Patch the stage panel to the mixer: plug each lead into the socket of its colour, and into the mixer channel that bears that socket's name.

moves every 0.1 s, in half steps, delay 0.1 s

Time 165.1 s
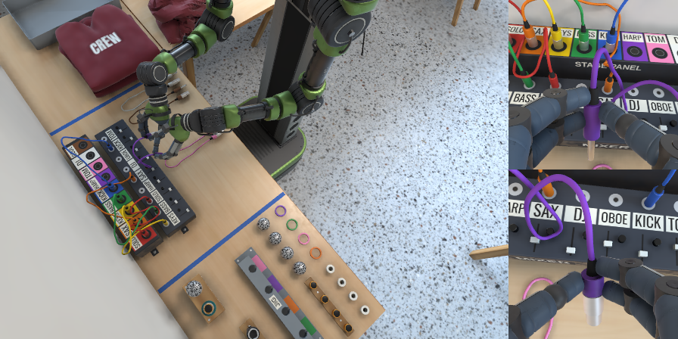C569 R426778381457583464425490566010t500485644i512510646m488513646e486744483 L441766359437556446437503578006t500512645i512490646m488488647e566745409

R441444428465504531500 L469476457474502527500
R443444432464504529500 L471480457474502527500
R443444435465504528500 L473484461475502526500
R446442437465506528500 L476488463475502526500
R450446441467506529500 L478492465475500526500
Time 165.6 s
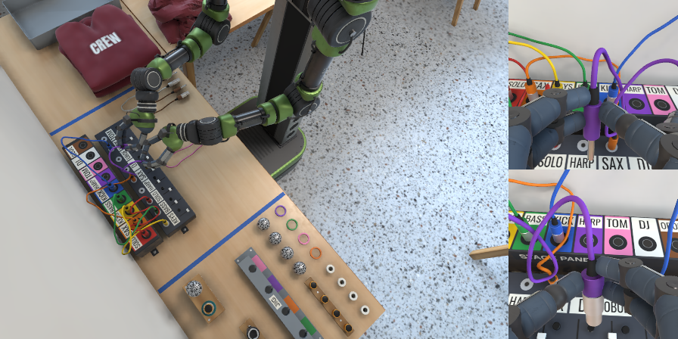C569 R412765365439560447430491570010t500485644i512510646m488513646e482743477 L433760349426530439438505578006t500512645i512490646m488488647e562745408

R455448445465504531500 L479510469475500526500
R457454449465504531500 L482528471476500524500
R458474453465504528500 L485550474481500518500
R462504459469504523500 L489566480488500514500
R468542470479504519500 L491574486492500509500
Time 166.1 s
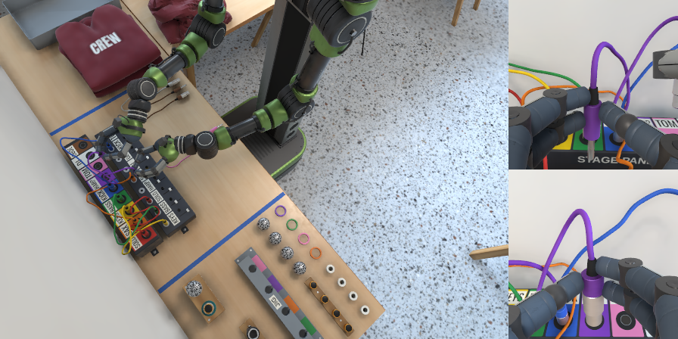C569 R400755353427530438434493575010t500485644i512510646m488513646e479741471 L428763342423506437437506577006t500512645i512490646m488488647e557745405

R476570479487502512500 L492574491
R484586488493502508500 L494572495
R490588494 L495568496
R493576496 L497558497
R497562497 L497544497
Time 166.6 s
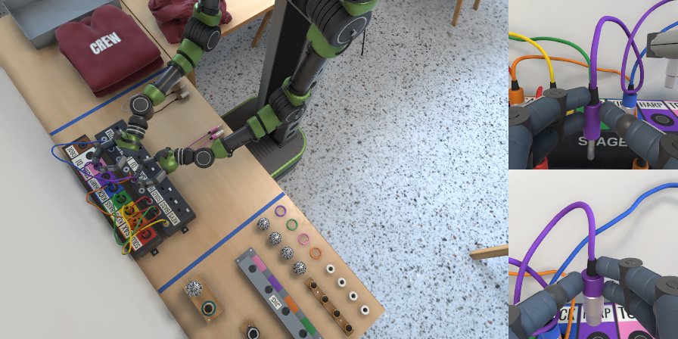C569 R394769348424516438436495577010t500485644i512510646m488513646e474738465 L425780340423501437437506577006t500512645i512490646m488488647e549744401

R498536499 L498528499
hold
hold
hold
R502498501
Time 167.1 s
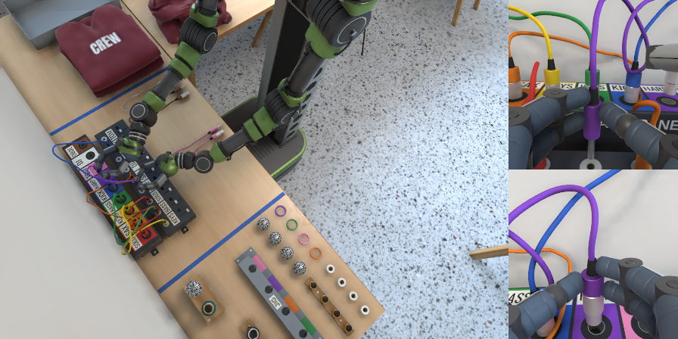C569 R394777347424516438436495577010t500485644i512510646m488513646e472737462 L425786339423501437437506577006t500512645i512490646m488488647e546743398

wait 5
L500498503
hold
L500498503
hold
hold
R500504503500500503500 L502504501
